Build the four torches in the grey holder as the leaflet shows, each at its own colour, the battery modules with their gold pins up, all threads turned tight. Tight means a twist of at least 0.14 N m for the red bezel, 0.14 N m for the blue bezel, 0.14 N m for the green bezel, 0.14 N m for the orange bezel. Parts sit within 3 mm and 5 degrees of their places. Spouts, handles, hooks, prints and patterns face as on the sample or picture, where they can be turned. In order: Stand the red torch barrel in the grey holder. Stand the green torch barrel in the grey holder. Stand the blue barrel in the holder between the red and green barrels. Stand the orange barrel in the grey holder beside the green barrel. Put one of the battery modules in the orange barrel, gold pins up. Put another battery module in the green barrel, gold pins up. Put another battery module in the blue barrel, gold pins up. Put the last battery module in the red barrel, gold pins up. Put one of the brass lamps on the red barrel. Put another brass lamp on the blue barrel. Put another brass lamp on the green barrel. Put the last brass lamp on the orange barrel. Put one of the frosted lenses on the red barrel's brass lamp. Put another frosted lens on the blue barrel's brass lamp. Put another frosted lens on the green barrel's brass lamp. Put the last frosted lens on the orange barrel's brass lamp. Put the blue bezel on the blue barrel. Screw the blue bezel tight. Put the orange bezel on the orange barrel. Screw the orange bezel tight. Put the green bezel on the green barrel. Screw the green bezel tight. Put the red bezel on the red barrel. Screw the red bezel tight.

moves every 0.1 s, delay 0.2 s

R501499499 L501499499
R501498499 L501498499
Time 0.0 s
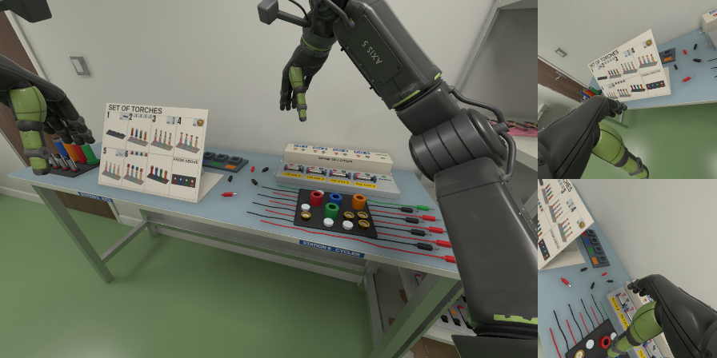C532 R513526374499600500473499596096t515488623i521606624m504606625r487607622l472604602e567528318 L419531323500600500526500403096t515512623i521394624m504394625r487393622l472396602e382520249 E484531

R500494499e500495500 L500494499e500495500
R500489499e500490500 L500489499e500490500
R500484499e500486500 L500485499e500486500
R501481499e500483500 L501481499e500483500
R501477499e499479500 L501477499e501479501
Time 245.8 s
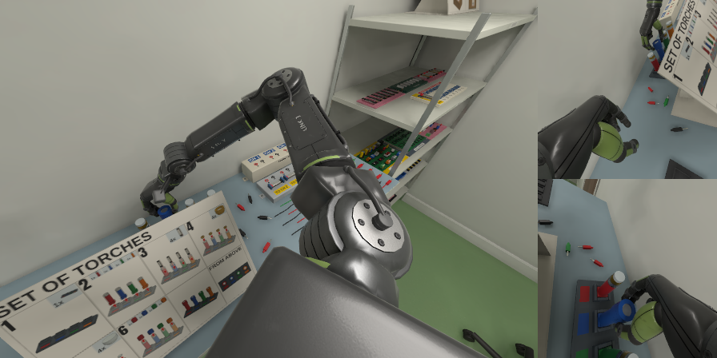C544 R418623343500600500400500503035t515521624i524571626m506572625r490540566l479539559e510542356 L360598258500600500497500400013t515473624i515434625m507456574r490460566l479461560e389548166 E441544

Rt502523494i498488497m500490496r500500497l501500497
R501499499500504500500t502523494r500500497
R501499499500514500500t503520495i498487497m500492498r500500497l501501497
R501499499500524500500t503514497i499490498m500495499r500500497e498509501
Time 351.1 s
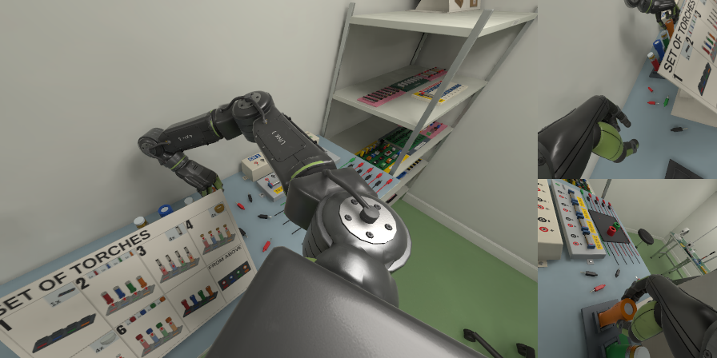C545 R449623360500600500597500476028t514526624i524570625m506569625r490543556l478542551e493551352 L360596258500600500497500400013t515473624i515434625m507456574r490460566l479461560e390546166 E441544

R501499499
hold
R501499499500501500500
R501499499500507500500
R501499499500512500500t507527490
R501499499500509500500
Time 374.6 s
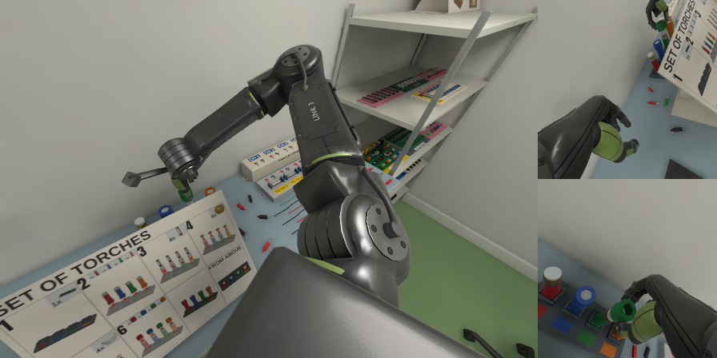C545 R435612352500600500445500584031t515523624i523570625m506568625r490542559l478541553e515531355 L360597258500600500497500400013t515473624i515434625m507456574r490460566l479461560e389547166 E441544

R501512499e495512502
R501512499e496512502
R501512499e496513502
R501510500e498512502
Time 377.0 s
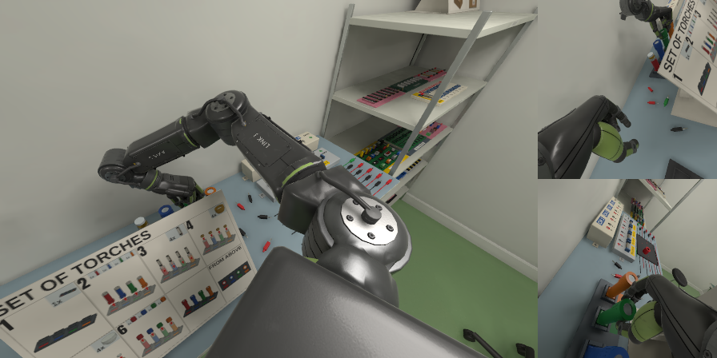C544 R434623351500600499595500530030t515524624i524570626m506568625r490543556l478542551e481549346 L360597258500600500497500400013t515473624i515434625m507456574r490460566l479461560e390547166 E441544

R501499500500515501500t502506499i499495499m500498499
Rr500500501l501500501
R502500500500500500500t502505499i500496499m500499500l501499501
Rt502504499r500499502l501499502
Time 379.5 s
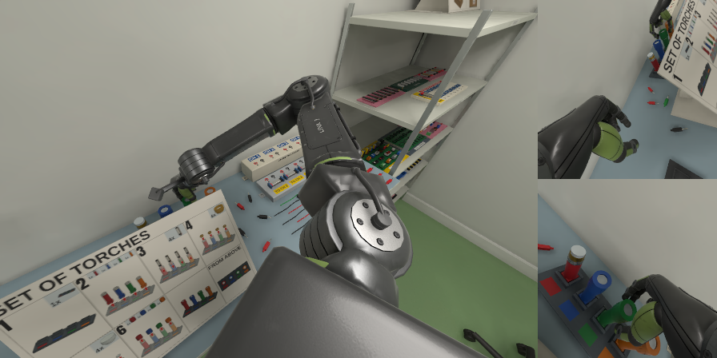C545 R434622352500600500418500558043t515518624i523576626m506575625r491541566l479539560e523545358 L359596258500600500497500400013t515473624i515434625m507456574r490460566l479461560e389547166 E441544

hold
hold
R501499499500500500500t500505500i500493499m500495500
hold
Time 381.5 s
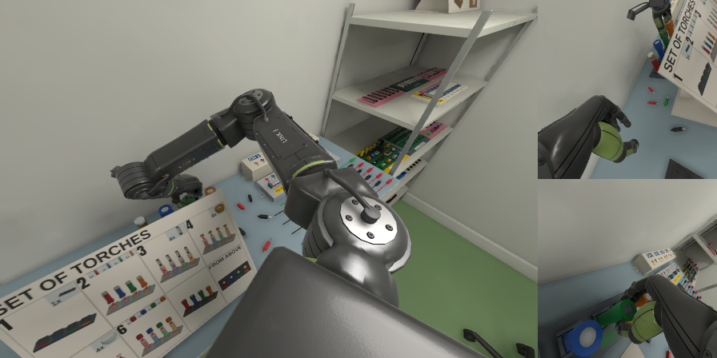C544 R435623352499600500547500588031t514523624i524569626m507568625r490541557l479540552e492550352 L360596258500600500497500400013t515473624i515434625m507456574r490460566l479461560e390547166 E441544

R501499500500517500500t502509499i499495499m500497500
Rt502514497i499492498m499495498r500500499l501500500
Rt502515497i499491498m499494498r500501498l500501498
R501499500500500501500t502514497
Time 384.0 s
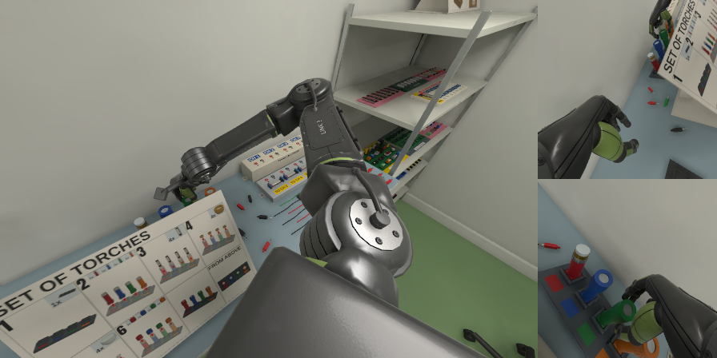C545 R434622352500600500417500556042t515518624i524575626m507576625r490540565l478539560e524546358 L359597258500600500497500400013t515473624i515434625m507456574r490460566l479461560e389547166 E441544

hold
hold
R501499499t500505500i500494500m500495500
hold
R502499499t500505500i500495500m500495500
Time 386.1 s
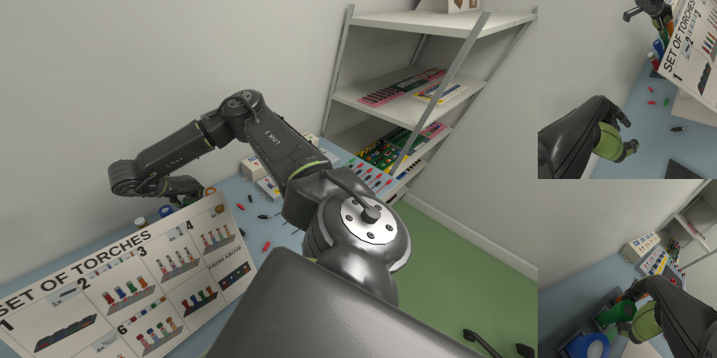C544 R435623351500600500567500574031t515523624i524569626m506569625r490542557l478542552e487550350 L360597258500600500497500400013t515473624i515434625m507456574r490460566l479461560e390547166 E441544

Rt502504499r500500502l501499501
Rl501499502
Rt502506499i499495499r500500502
R501499500t501509499i499494499m500498500
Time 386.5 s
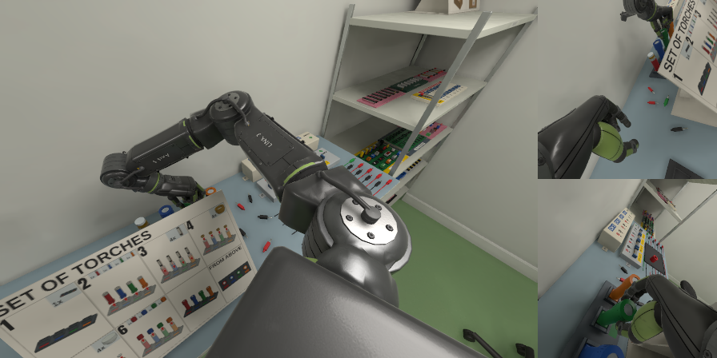C544 R435623351500600500586500551031t515523624i524570626m506569625r490542557l478542552e483549347 L360597258500600500497500400013t515473624i515434625m507456574r490460566l479461560e390547166 E441544

Rt501510498m500497499r500500499l500500499
Rt501505499i500497499m500498499l500500499
Rt500499500i500499500m500500499r500500499l501500500
R501499500500496500500t500497500i500502500m500502500r500500501l500500501
R501499500500490500500t500495500i500504500m500505500
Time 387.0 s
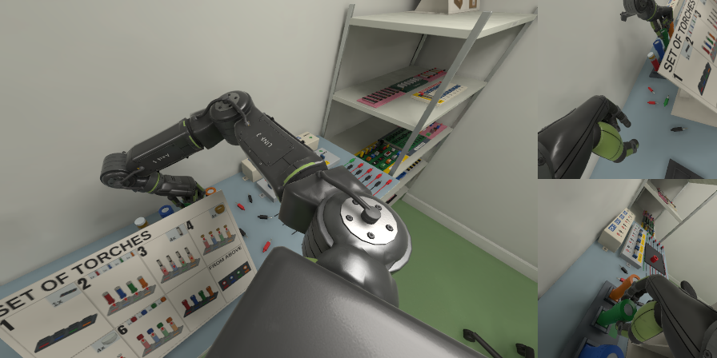C544 R434623351500600500586500552031t515523624i524570626m506569624r490542558l478541552e483549347 L360597258500600500497500400013t515473624i515434625m507456574r490460566l479461560e390547166 E441544

R501499500500479500500i500504500
R502499501500466501500i500504500r500500502l500500501
R502498500500457501500m500502501r500498503l501498503
R502498500500455500500r500498504e522487509
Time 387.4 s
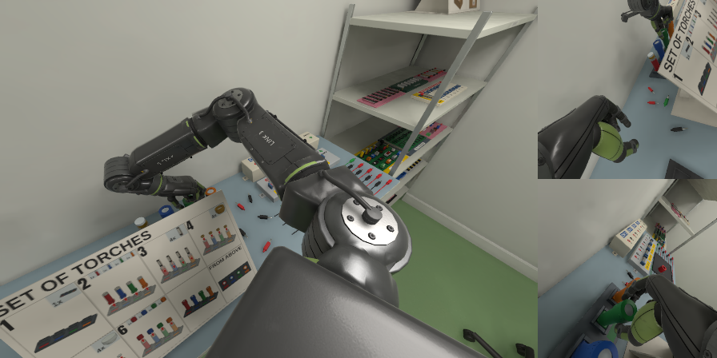C544 R434623351500600500571500571040t514518624i524574626m506574624r490542559l478541553e485548348 L360597258500600500497500400013t515473624i515434625m507456574r490460566l479461560e390547166 E441544

R501499500499455500500r500498503l500500503
R501499500499455500500r500500502l500500503
R501499501500455500500r500500502
R501499500499455500500r500500502e541503511
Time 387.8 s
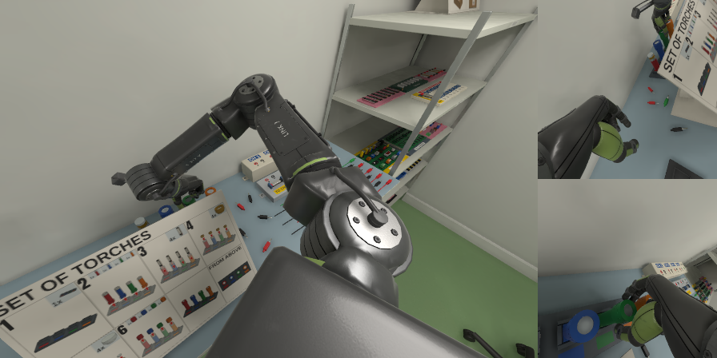C544 R434623352500600500510500600042t514518624i524576626m506575625r490540563l478539557e495543353 L360597258500600500497500400013t515473624i515434625m507456574r490460566l479461560e390547166 E441544

R501499500499455500500r500500502l501500501
R501499500499456501500e543511507
R501498500500460501500e540513505
R501499501500467501500
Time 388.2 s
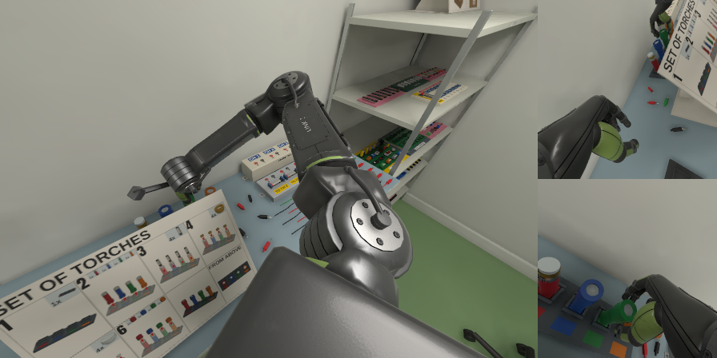C545 R434623352501600500444500583042t514518624i524576626m506575625r490540566l479539559e512543357 L360597258500600500497500400013t515473624i515434625m507456574r490460566l479461560e389547166 E441544

R500499501500479500500
R499498500500491500500
R500499499
hold
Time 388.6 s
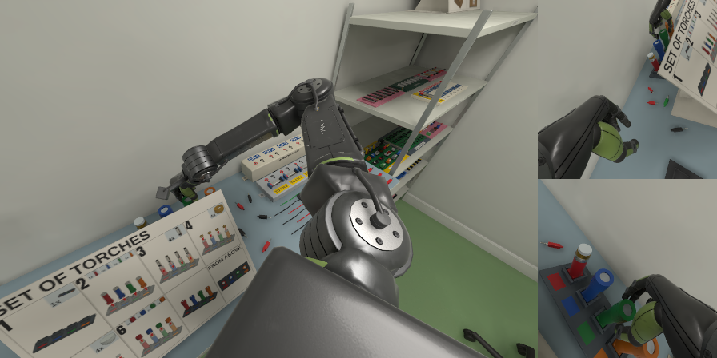C545 R434622352500600501415500553042t514518624i524576626m506575625r490540566l479539560e525546358 L359596258500600500497500400013t515473624i515434625m507456574r490460566l479461560e389547166 E441544

hold
hold
Rt501505500i500494500m500495500
R502499499
Ri500495500m500495500
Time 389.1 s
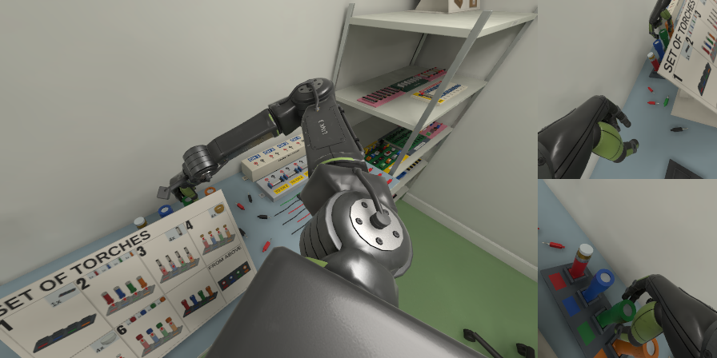C545 R434622352500600501415500553042t514518624i524575626m506575625r490540566l479539560e525546358 L359597258500600500497500400013t515473624i515434625m507456574r490460566l479461560e389547166 E441544

Rt500501500m500499500
Rt501509498i499494498m500496498r500501499l500500499
R501499499500503500500t501515497i499491498m500494498r500500497l500500497
R501499499500514500500t501510498i499494499m500496499
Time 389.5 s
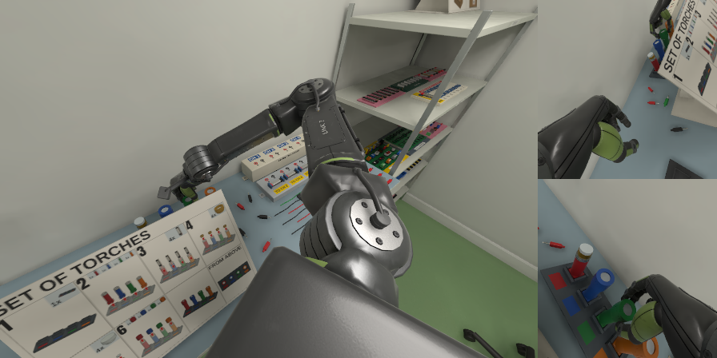C545 R434622352500600501415500553033t515522624i524571626m506570625r490540566l479539559e526547358 L359597258500600500497500400013t515473624i515434625m507456574r490460566l479461560e389547166 E441544

R501499498500527500500t501511498i499493499r500500497l501500497
R501499498500539500500t502512497i499492498m500496498r500500497
R500499499501547500500t502515497i499490498m500493498r500500497l501501498
R500499499501550500500r500500497l500500498e452499493
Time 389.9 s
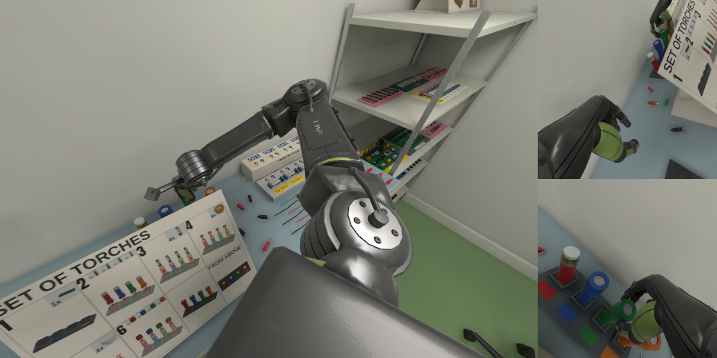C545 R435622352500600500434500575030t515524624i524570626m506569625r490540562l479539556e521547358 L359596258500600500497500400013t515473624i515434625m507456574r490460566l479461560e389547166 E441544

R501499498501551500500t502515497i498490498l500500498
R500499499501551499500t503515497i498491498m499494499r500501497l500500498
R500499499501551499500t503512498i499493498m499496499l500501498
R501500499500551500500t503509498i499494498m500497499e464508486
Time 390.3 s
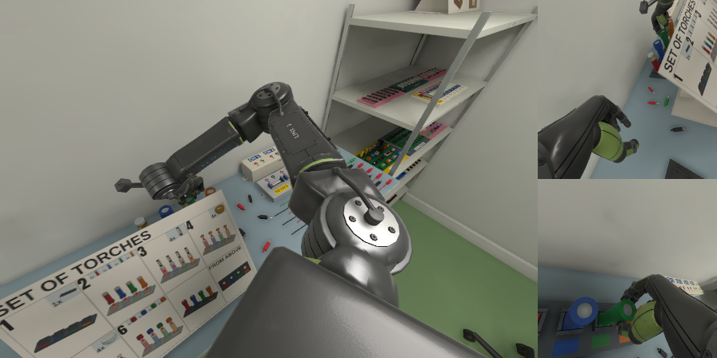C544 R435623352499600500503500600029t514523624i524569626m507568625r490540559l479540553e503548356 L360597258500600500497500400013t515473624i515434625m507456574r490460566l479461560e389547166 E441544

R501500499500549500500t503507499i499495499m500498499r499501499l500501499e468499485
R501500499500541499500t503506499i499496499m500499499r499502500e472492485
R500499500501531500500l500501500
R500499500501517500500t502508499i499495499m500498500
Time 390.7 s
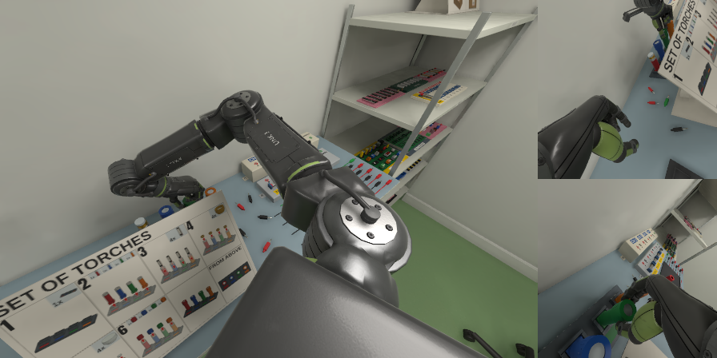C544 R435623351500600500570500571030t515523624i524569625m506568625r490541557l478541552e488550350 L360597258500600500497500400013t515473624i515434625m507456574r490460566l479461560e390547166 E441544

Rt502510498i499493499m500496499
Rt502511498r500501499
Rt502510498l500500499
Rt502509498m500497499
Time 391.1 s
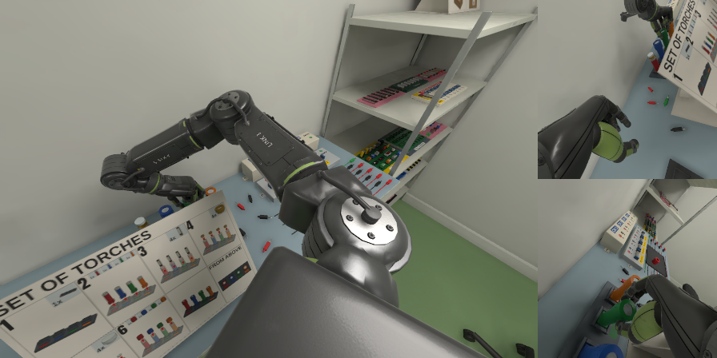C544 R434623351500600501584499554030t515523624i524569626m506568625r490543557l478542552e483549347 L360597258500600500497500400013t515473624i515434625m507456574r490460566l479461560e390547166 E441544

Rt502507499i499494499
Rt501504500i500497500m500499500
Rt500501500i500499500m500499500l500500501
R502499500500496500500t500498500i500502500m500502500
R502500500499490500500t500496500i500504500m500504500
R501500501499479500500t500495500i500507499m500506500r500499502l501500501
R501499500500465500500t500497500i500505499m500505500r500498506l501498504
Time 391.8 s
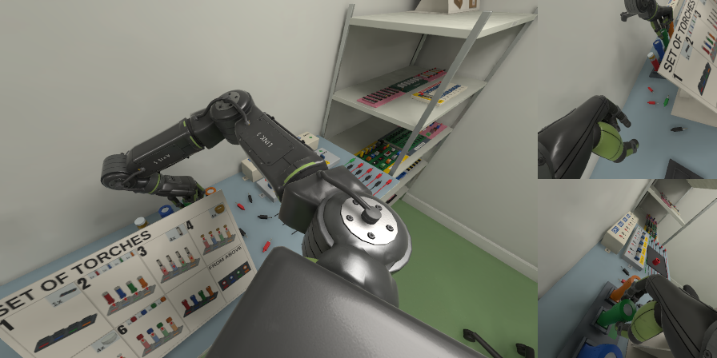C544 R435623351500600501582499557033t515522624i524570626m506569625r490543556l478542551e483549348 L360597258500600500497500400013t515473624i515434625m507456574r490460566l479461560e390547166 E441544

R501498500500456501500r500499504l501499504
R502498500499454501500i499500500r500497504l500499502
R502498500499454500500i500499500r500498504l501498503e528489510
R501499501500454500500i500499500
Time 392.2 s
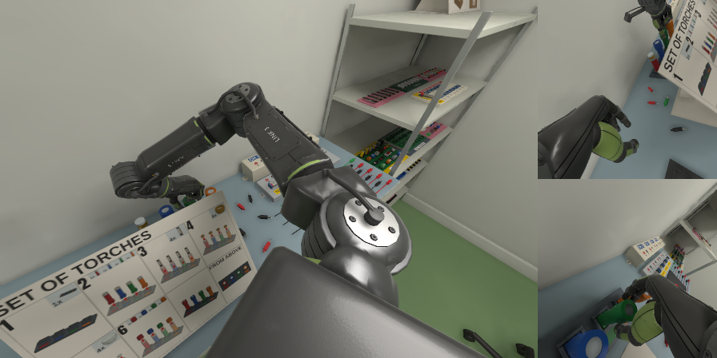C544 R435623352500600500546500589043t515518624i524576625m506575625r490542561l478540555e490546351 L360597258500600500497500400013t515473624i515434625m507456574r490460566l479461560e390547166 E441544

R501499501500454500500
R501498500499454500500r500501501l500500501e543506511
R501499500499454500500r500501501
R501499500499454501500l500501501e544512506
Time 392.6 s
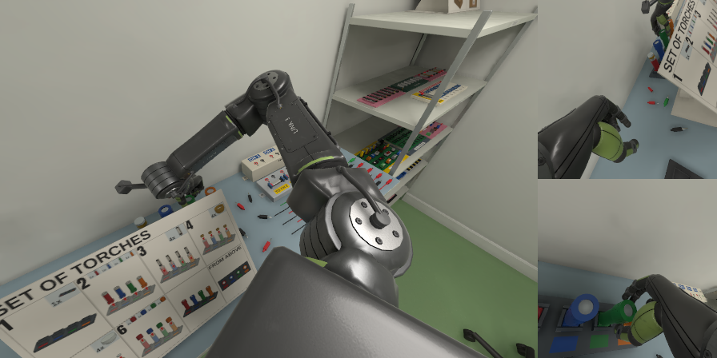C544 R434623352500600500478500597043t515517624i524576625m506575625r490539565l479538558e504542355 L360597258500600500497500400013t515473624i515434625m507456574r490460566l479461560e390547166 E441544

R501499500499458501500
R500499501499467501500
R499499501500479501500
R500499500500491501500
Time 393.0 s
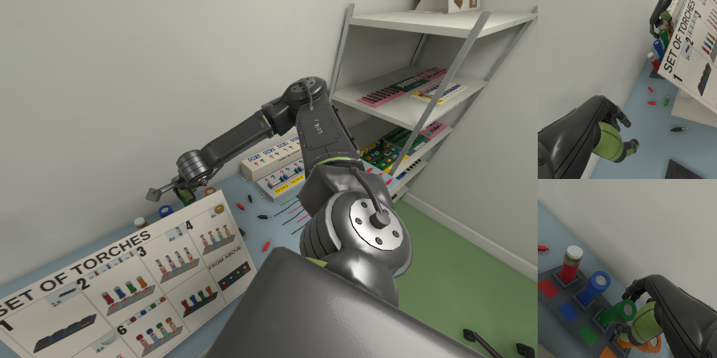C545 R434623352500600500421500562043t515517624i524576625m506575625r490540566l478539559e523546358 L359597258500600500497500400013t515473624i515434625m507456574r490460566l479461560e389547166 E441544

hold
hold
hold
hold
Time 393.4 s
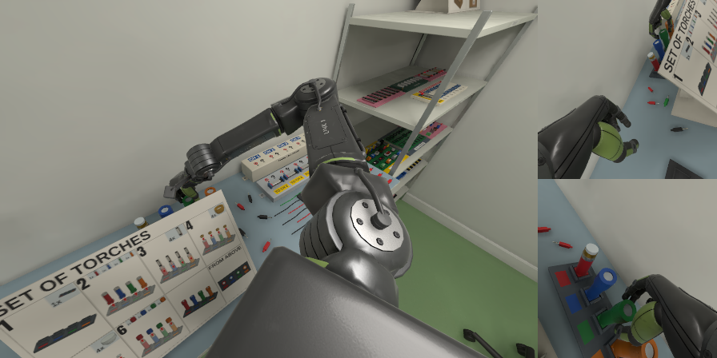C545 R434623352499600500411499545043t515517624i524576625m506575625r490540566l478539559e527546358 L359597258500600500497500400013t515473624i515434625m507456574r490460566l479461560e389547166 E441544

Rt500505500i500495500m500496500
R501499499500500499500
R502499499t500505500i500495500m500496500
Rt500503499i500499500m500499500
Rt501516496i499492498m500493498r500500498l501500499
R501499499500503500500t503528491i498486496m500488496r500500497l501500497
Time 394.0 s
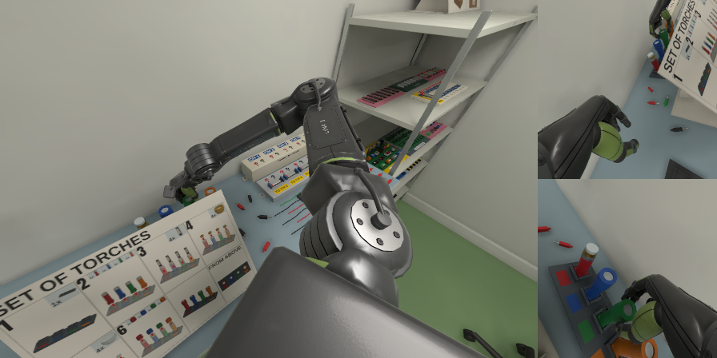C545 R434623352500600500411500545034t515522625i524571625m506571625r490540566l478539559e527546358 L359597258500600500497500400013t515473624i515434625m507456574r490460566l479461560e389547166 E441544

R501499499500513500500t503529490i498484495m500487495r500500497
R501498499501525500500t503525492i498485496m500489496r500500497l501500497
R501498499501535500500t502516496i499489498m500493498r500500497
R500499498501542500500t503513497i499492499m500495499r500500497l500501498
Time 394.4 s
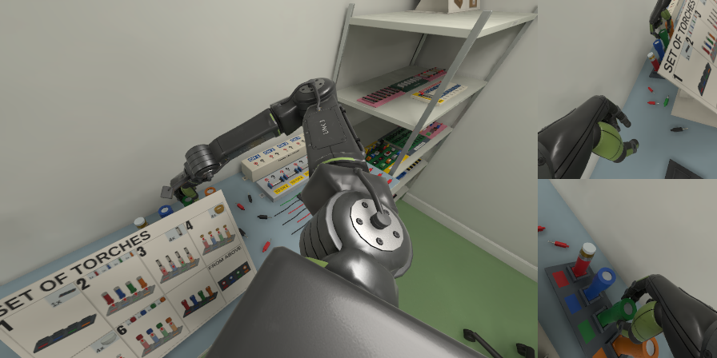C545 R435623352500600500415500553028t514526623i524570625m506568624r490540563l479539557e525547358 L359597258500600500497500400013t515473624i515434625m507456574r490460566l479461560e389547166 E441544

R500499498501546500500r500500497l500500498
R500499499501546500500t503512498m500495499l500501498
R500499499501546500500t502510498i498493498m500496499r500501497l500501498e455503490
R501499499500546499500t502509499i499494499m500497499
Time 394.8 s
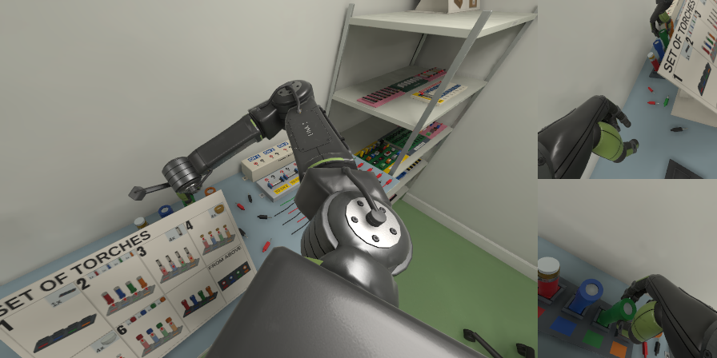C544 R435623352500600500460500592029t514525624i524570626m506569625r490540560l479540554e512548357 L359597258500600500497500400013t515473624i515434625m507456574r490460566l479461560e389547166 E441544

R501499499500546499500t502508499i499495499m500498499l500501499
R500500499501546500500t502507499r500501499l500501499
R501500499501547500500t502506499i499496499m500499499e469501486
R501500499500544500500r499502500e469490484
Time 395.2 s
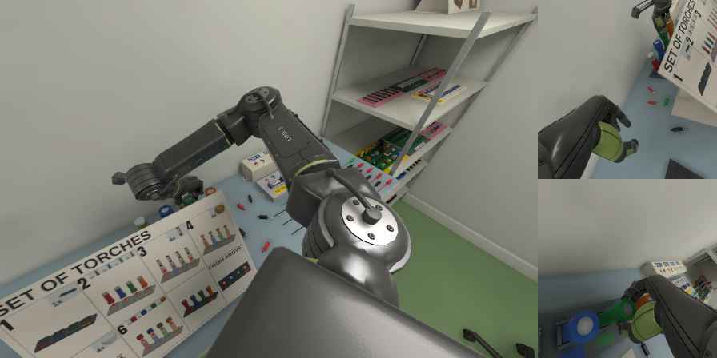C544 R435623352500600500528500596030t514524624i524570626m506569625r490541557l478541552e495550353 L360597258500600500497500400013t515473624i515434625m507456574r490460566l479461560e390547166 E441544

R501499500501537500500m500499500l500500501
R501499500501527500500t503507499i499495499m500498500
R501500500500515500500t503506499
R502500500500505500500
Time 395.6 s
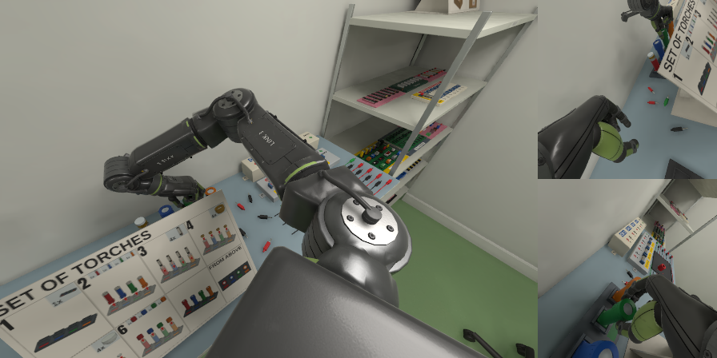C544 R435623351500600500581500559031t514524624i524570625m506569625r490543557l478542551e484549348 L360597258500600500497500400013t515473624i515434625m507456574r490460566l479461560e390547166 E441544

R502499500t502505499i499496499m500499500r500499500
hold
hold
Rt501507499i500495499
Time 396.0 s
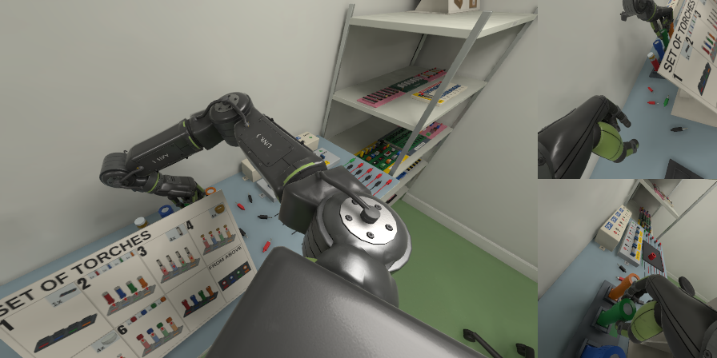C544 R434623351500600501588500548031t515523624i524570625m506569625r490542557l478542552e483550347 L360597258500600500497500400013t515473624i515434625m507456574r490460566l479461560e390547166 E441544

R501500501t501508499m500498499l501500500
Rt501509498i499494499m500497499r500501499
R502500501i499494499
Rt502509498l500500499
Rt502508499
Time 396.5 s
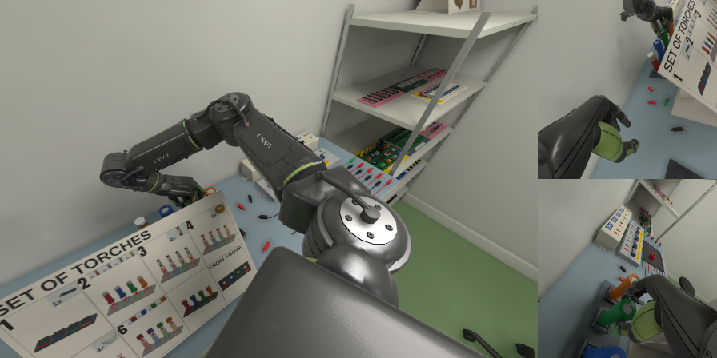C544 R434623352500600501588500548030t515524624i524570625m506569625r490543557l478542552e483550347 L360597258500600500497500400013t515473624i515434625m507456574r490460566l479461560e390547166 E441544

Rt502510498
Rt501505499i500497499m500499499
Rt500501500i500501500m500501500l500500501
R501499500500496500500t500498500i500502500m500502500
R501499500500490500500t500496500i500504500m500504500
R502499500499478500500t500496500i500504500m500504500
R502499500499463500500m500503500
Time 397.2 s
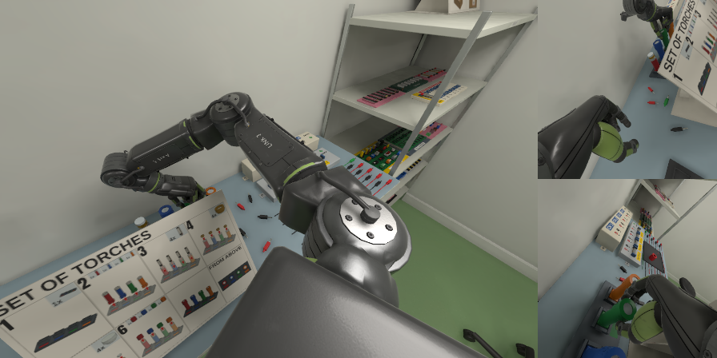C544 R435623352500600501587500550033t515523624i524571625m506570625r490543556l478542552e483550347 L360597258500600500497500400013t515473624i515434625m507456574r490460566l479461560e390547166 E441544

R501499500500454500500m500502500r500500501e520486509
R501498500500453500500r500500503l500500501
R501498500499453500500m500501501r500498506l501498503
R501499501499452500500m500501501r500499504l501499503
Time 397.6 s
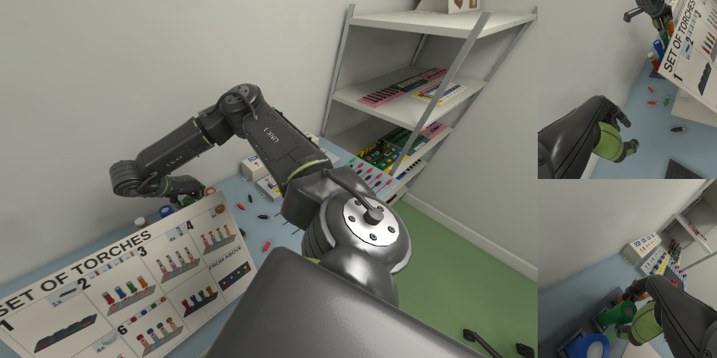C544 R435623352500600500551500586040t514519624i524575625m506574625r490543557l478542552e489546350 L360597258500600500497500400013t515473624i515434625m507456574r490460566l479461560e390547166 E441544

R502499501499452500500l501498505
R502499500499452501500r500500502
R501499500499452501500l501499504e546507509
R500499500499452500500r500500502e546515507
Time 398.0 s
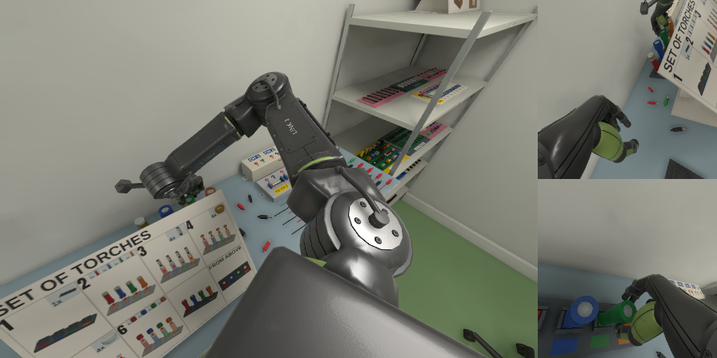C544 R435623352501600500481500598041t515519624i524575625m506575626r490542562l478540556e504543355 L360597258500600500497500400013t515473624i515434625m507456574r490460566l479461560e390547166 E441544

R500498500500457501500r500500502
R500499501500465501500
R500499501500478501500r500499501
R500498500500491501500
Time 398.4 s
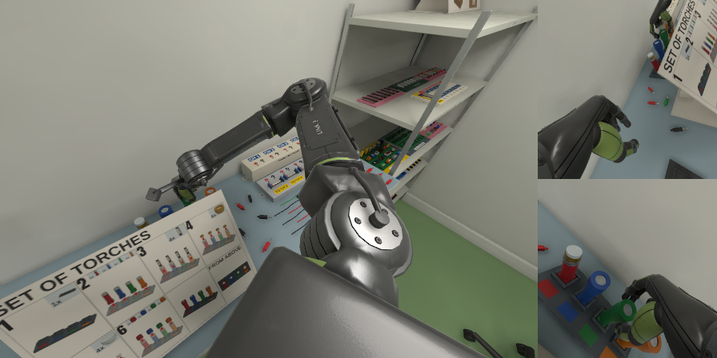C545 R434623352500600500421500562041t515519624i524575625m506575626r490541565l479539559e523547358 L359597258500600500497500400013t515473624i515434625m507456574r490460566l479461560e389547166 E441544

Rr500499501
hold
hold
hold
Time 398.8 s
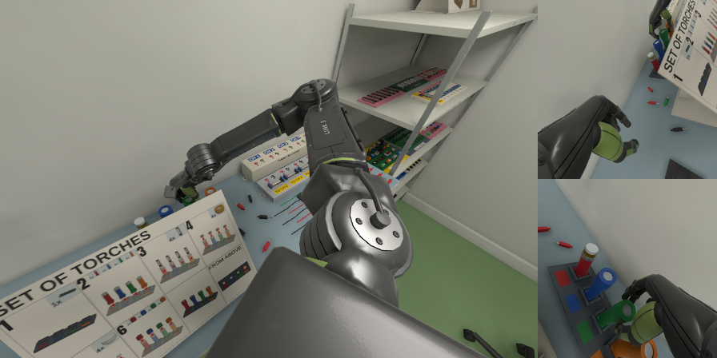C544 R434623353500600501411499545041t515519624i524575625m506575626r490540566l479539560e527547358 L360597258500600500497500400013t515473624i515434625m507456574r490460566l479461560e389547166 E441544

hold
R501500498
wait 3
Rt500505500i500495500m500495500
R501499499500499500500
Ri500495500m500495500
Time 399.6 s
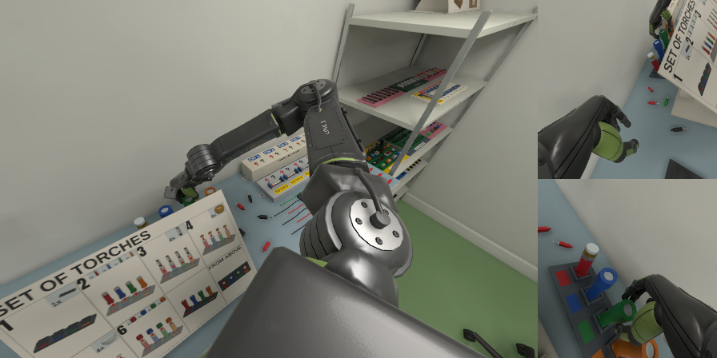C545 R434623352500600500411499545041t515519624i524575625m506575626r490540566l479539560e527547358 L359597258500600500497500400013t515473624i515434625m507456574r490460566l479461560e389547166 E441544

R501498499500500500500t501503499m500498499
R501498499500501500500t501513497i499494499m500495498r500500498l500501498
R501499499500504500500t502521494i498490497m500491496r500500497l500500497
R501499499500515500500t502519495m500492497r500500497l501500497
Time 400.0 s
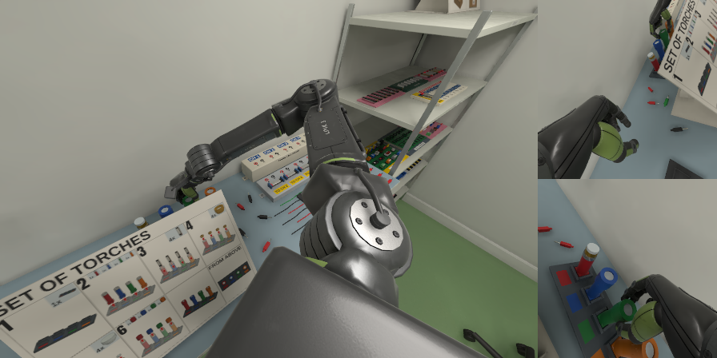C545 R434623352500600500410500545032t515523624i524571626m506570625r490540566l479539560e527547358 L359597258500600500497500400013t515473624i515434625m507456574r490460566l479461560e389547166 E441544

R501499499500528500500t502518496i498490498m499491498r500500497l501500497
R501498499501540499500t502517496i499490498r500500497
R501499498501549499500r500500497l500500498e455500497
R500499498501553500500t502516496i499491498m500492497r500500497l500500498
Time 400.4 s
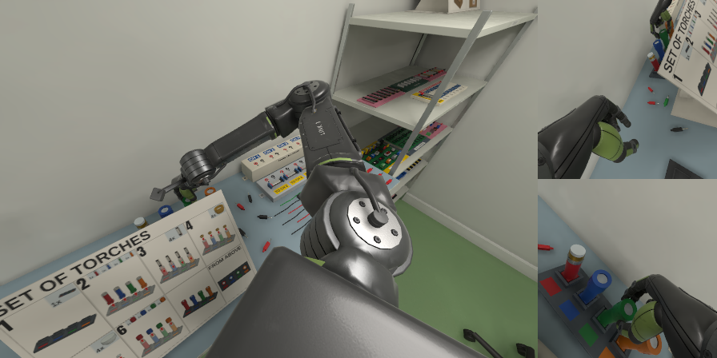C545 R435623352500600500428500569029t515525624i524570625m506569625r490540562l479539556e523548358 L359597258500600500497500400013t515473624i515434625m507456574r490460566l479461560e389547166 E441544

R500499499501553500500t502513497i499493498m500494498l500501498
R501499499501553500500t501510498i499494499m500495499r500501497l500501498e451505487
R501499499501553499500t501509498m500496499l500501498
R501499499500553499500i499495499e461508485
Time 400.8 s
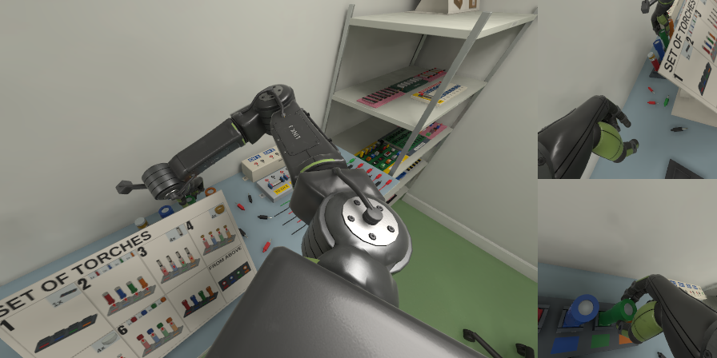C544 R435624352499600500498500600029t514524624i524570625m506569625r490540559l479540553e504549356 L360597258500600500497500400013t515473624i515434625m507456574r490460566l479461560e390547166 E441544

R501500499500551500500t501508499m500496499r500501499l500501499e465501484
R501500499501543500500t502507499i499496499m500497499e471494485
R501499499501532500500r500502499
R501499500500517500500
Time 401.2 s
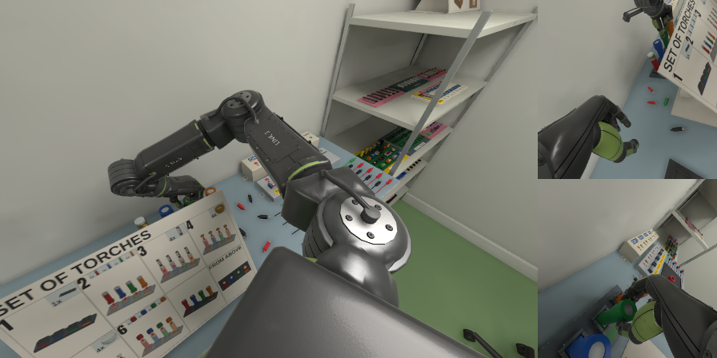C544 R435623351500600500569500572030t514524624i524570625m506569625r490541557l478541551e488550350 L360597258500600500497500400013t515473624i515434625m507456574r490460566l479461560e390547166 E441544

R501500500500505500500
hold
hold
Rt501506499i499497499m500498499
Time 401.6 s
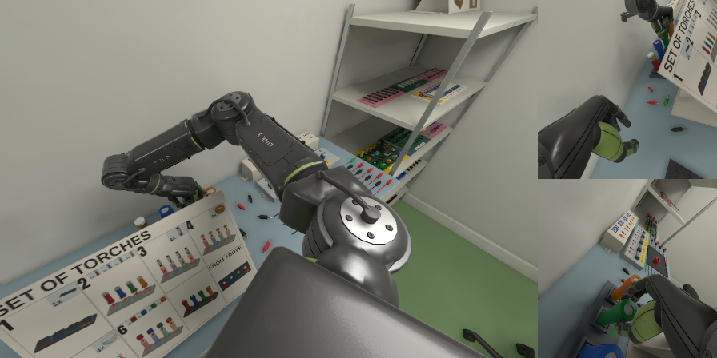C544 R434624351500600500584500555031t515524624i524570625m506569625r490543556l478541551e483550348 L360597258500600500497500400013t515473624i515434625m507456574r490460566l479461560e390547166 E441544

R502499500500498500500t500502500i500499500m500499500
R502499500500493500500t500499500i500501500m500501500
R502499500500486500500t500497500i500503500m500503500
R501499500500474500500t500495500i500505500m500505500
R501499501499462500500e515489507
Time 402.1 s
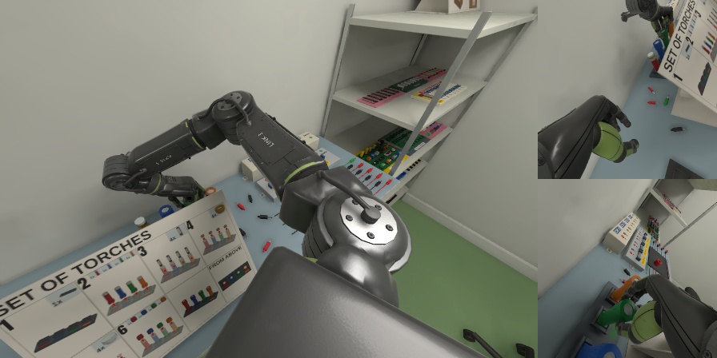C544 R435624351500600500581500559032t515523624i524571625m506569625r490543556l478541551e484550348 L360597258500600500497500400013t515473624i515434625m507456574r490460566l479461560e390547166 E441544

R501499501499457500500t500498500m500504500r500499502l500499502
R502498500500456500500r500498506l501498505
R502498500500457500500r500499505l500499504
R501498500499457501500r500499503
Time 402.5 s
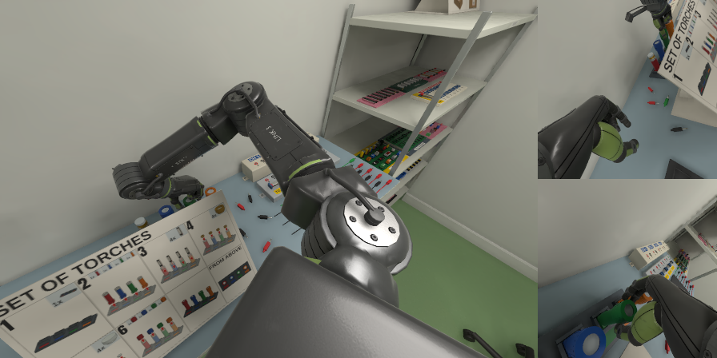C544 R435624352500600500541500591041t514518624i524575625m506575625r490543556l478541552e491546351 L360597258500600500497500400013t515473624i515434625m507456574r490460566l479461560e390547166 E441544

R501499500499456500500r500500502l500500502
R501499500499457500500e539504509
R501499500499465501500r500500502
R501499500500474501500r500500502l500500502
